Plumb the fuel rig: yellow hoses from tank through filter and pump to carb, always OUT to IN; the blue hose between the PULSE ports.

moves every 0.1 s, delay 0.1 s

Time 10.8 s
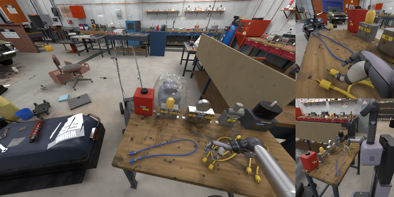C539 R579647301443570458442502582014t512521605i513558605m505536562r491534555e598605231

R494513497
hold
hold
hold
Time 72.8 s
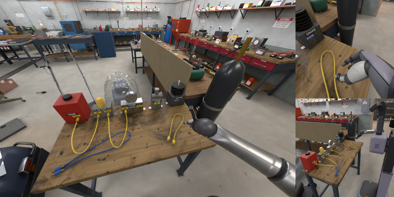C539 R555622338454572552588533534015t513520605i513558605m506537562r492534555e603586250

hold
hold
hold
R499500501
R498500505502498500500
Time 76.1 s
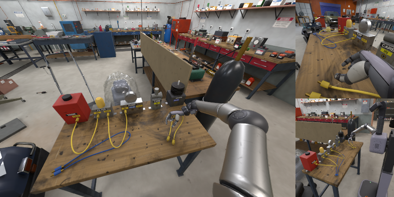C539 R533632342461568438415498552015t513520605i513558605m506537562r492534555e575566295

R504497493498493499500
hold
R500499498
hold
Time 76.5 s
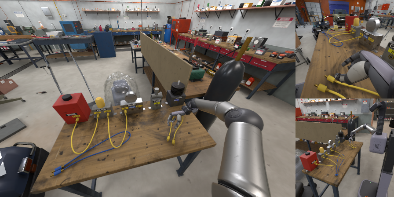C539 R535631339469567433410501543015t513520605i513558605m506537562r492534555e573566297

hold
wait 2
R498508496
R496517492500500499500
R494528487
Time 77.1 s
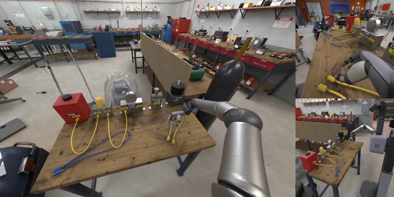C539 R535632339469567433410501543015t513520605i513558605m506537562r492534555e573567297

R493534484
R493537483
R493535484
R494529487
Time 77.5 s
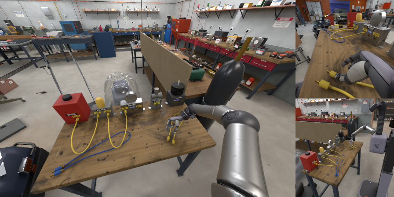C539 R533643334469567432410502543015t513520605i513558605m506537562r492534555e573571297

R495522490
R497513494
hold
hold
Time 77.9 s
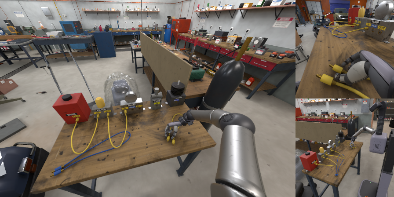C539 R532650332469567432410502543015t513520605i513558605m506537562r492534555e573573298

hold
hold
Rt500506500i500495500
hold
Rt500506500i500495500
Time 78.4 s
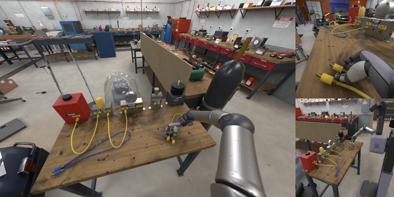C539 R532650331469567433410502543011t513523605i513556605m506537562r492534555e573573298

Rt500506500i501495500
Rt500505500i501495500
Rt500507498i501493498
Rt502519493i503481493m500500498r500500498
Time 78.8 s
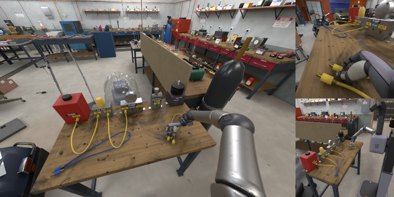C539 R532650332469567433410502543005t513527605i513552606m506537562r492534555e573573298

Rt503529487i505472487m500500497
R499495499t503531485i505470485r500500497
R499487500m500500497
R499481502500504500500r500500498
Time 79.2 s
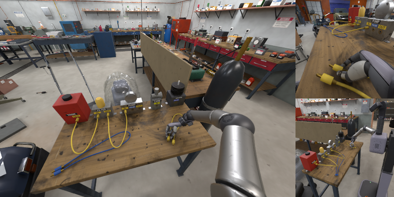C539 R532650331469567433410502543003t512528605i513551606m506537560r492534552e573573298

R498480505501511499500m500500497r500500498
R498482507501518499500r500500498
R498485509502522499500
R498487510502525499500m500500498r500500498
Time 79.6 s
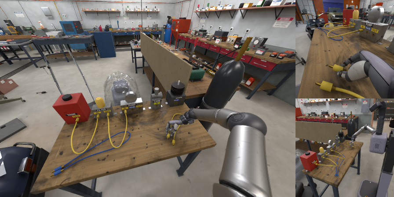C539 R531644334460568439417502556003t510529604i514551606m506537556r492534550e578568293

R497488511503525498500
R497490512502526498500
R497491513502526498500m500500498r500501499
R497492513502526498500
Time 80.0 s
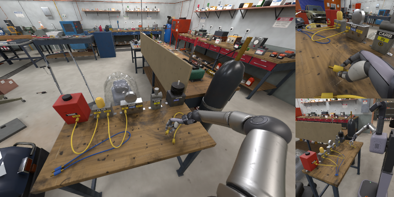C539 R530640338446570453436502577002t509529604i514551606m506537554r492534548e585564287

R496493513502526498500
R496494513502526497500
R496495513502526497500m500501499r500501499
R496495514501525497500
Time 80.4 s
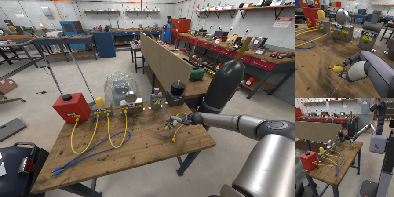C539 R529639343438572469458502591002t508529604i514551606m506537553r492535548e588563282

R495496514501525497500
R495496514501525497500
R495498514501526497500
R495498514501526497500
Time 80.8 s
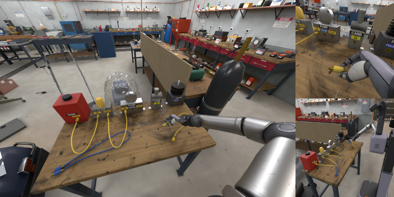C539 R527638348434575488484502599002t507529604i514551606m506538552r492536547e590561279

R495499514501526497500
R495499514501526497500
R495499514500526497500
R494499514500526497500e494506510
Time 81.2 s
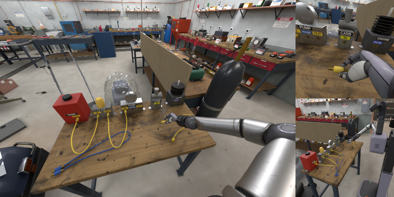C539 R526638353436577507513501599002t506530604i514551606m506538552r492536547e590562279

R494499514500526497500e490503514
R494499514500526497500e486501518
R494499514499526497500e480496522
R493499515499526497500e477495524
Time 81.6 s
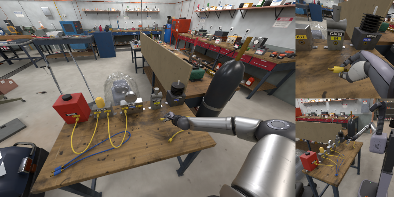C539 R525638359443578524540501592002t506530604i514551606m506538552r492536547e587563283

R493499515499526497500
R493499515499525497500
R493500514499525497500
R493500515498525497500
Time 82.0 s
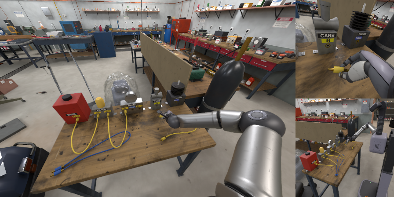C539 R523638365456581539567501575002t506530604i514551606m506538552r492536547e577561293

R492500515498526498500t511530486
R493500516498526498500
R493500515498526498500
R493501515498526498500
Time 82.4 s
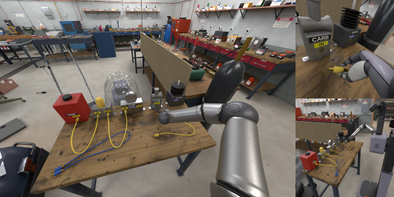C539 R522638370470583547585501553002t506529604i514551606m506538552r492536547e565560300

R492501515498526498500
R492502517498524498500
R491502521498520499500
R491503523499514499500
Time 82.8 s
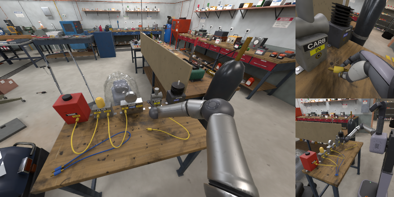C539 R521639376485584552596500528002t506529604i514551606m506538552r492536547e552563306

R492503524
R494502519
R496501512500501500500
hold
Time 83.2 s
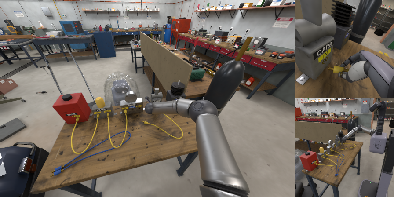C539 R519640382489585552598500522002t506529604i514551606m506538552r492536547e546566308

hold
hold
hold
R499498499501507500500
R499497499501514500500
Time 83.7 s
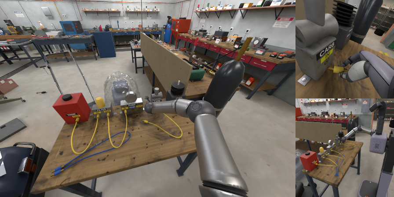C539 R519641383488585552598500522002t506529604i514551606m506538552r492536547e545567308

R498496499502520501500
R497496499502522501500
R497496499502523501500t512530486
R497496499502522501500
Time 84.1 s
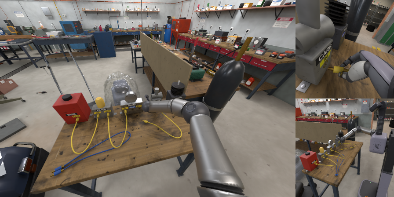C539 R519640384497584555600501504002t506529604i514551606m506538552r492536547e540569309

R497497499502516500500
hold
R499498498
hold
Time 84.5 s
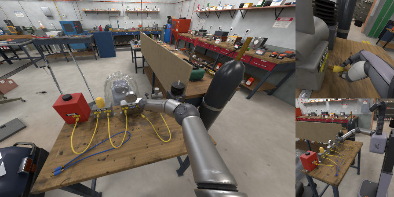C539 R518639384508583556599501485003t509529604i514551606m506538552r492536547e533572310

hold
hold
hold
R498500500500497500500t507531485
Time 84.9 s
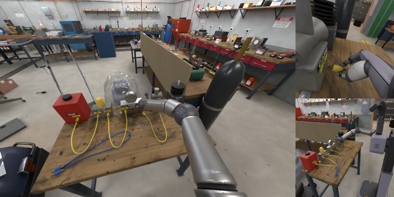C539 R518639384508583556599501484003t510529605i514551606m506538552r492536547e533572310

R497501501500494500500
R496501503500494500500
R497500506
R497499507
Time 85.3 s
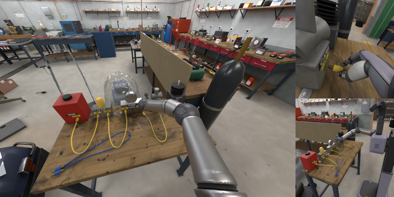C539 R518640384505583556599501489003t510529604i514551606m506538552r492536547e534572310

R498499508
R498499505
Rt506530485
hold
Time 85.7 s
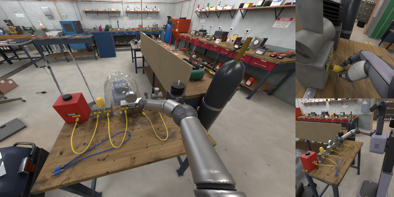C539 R517640387505583556599501490003t509529604i514551606m506538552r492536547e532574310

hold
hold
R499498502
R499497505
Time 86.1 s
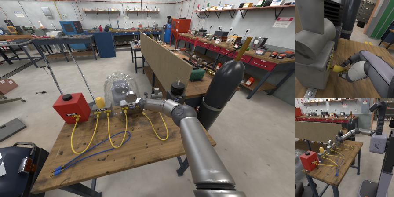C539 R517640387505583556599501490003t508529604i514551606m506538552r492536547e532574310

R498497507
R496498509
R494498510500499502500
R493498510499499505500
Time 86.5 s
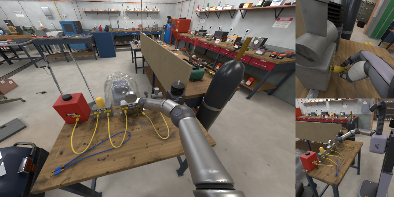C539 R517639389505583556599501490002t506530604i514551606m506538552r492536547e529576310

R494498511498499511500
R494498511497500516500t511527487
R496498510496500520500
R496498508496499522500
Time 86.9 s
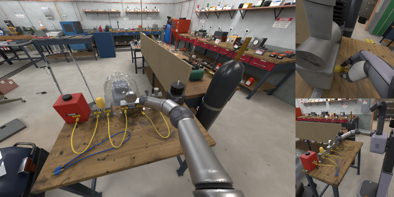C539 R516639391498584554599509489001t505532603i513553606m506538552r492536547e530576311

R497498508495499524500
R497499507496499523500
R499500502497499517500
R501501497
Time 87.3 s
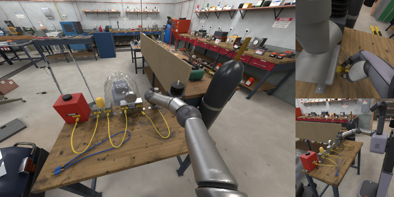C539 R516639392478584549594532487000t504533602i513553606m506538552r492536547e537575311

R501501497
Rt511526488
R499501499500499501500
R499500499
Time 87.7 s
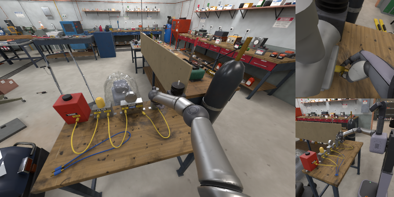C539 R517639391471583548591539488001t505532603i514553606m506538552r492536547e543574309

Rt510528487
hold
hold
Rt505515495i502484494
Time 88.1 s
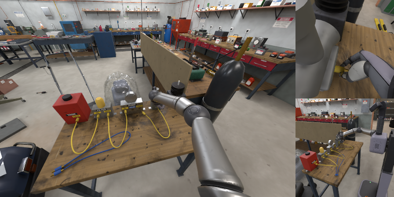C539 R517639391471582548591539488002t505531604i514552606m506538552r492536547e543574309

R498500499t500501500i500500501
Rt500499500i500502500
Rt500498500i499502500
R499500499t501496500i500503499
Rt502491500i499506499m500499502r500499502
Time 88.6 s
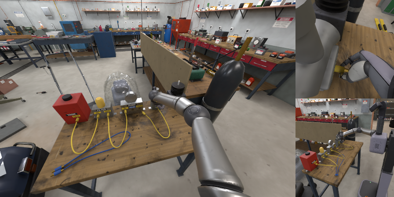C539 R517640390470582548591540488006t505528604i514555606m506538552r492536547e543574309

Rt505492501i499506499m500499505r500499504
Rt505495500i499502499r500499505
Rt505498501m500500505r500499505
Rt503500500i500498500m500500505r500499504
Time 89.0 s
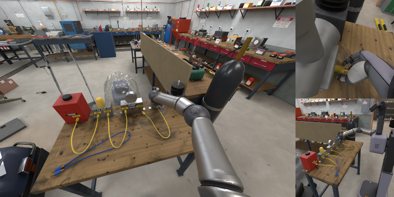C539 R517640390470582548591540488015t510521604i513559605m506537558r492534552e544574309

R500497498t502500500r500500503
R501494497m499500503
R502490494501498499500
R503484491503494497500
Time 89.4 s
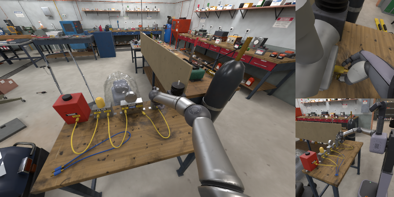C539 R517638390470582548591540489014t512521604i513558605m505537562r492534555e545573309

R501481488505489495500
R496480485507484493500
R490483484509481491500
R484487484510480491500
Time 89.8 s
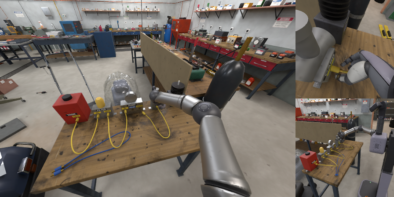C539 R517633387469582549594535501014t512521604i513558605m505537562r492534555e550568307

R480492485511479491500e513492495
R478497486512479492500e510495496
R478501487512479493500
R478505487513479494500
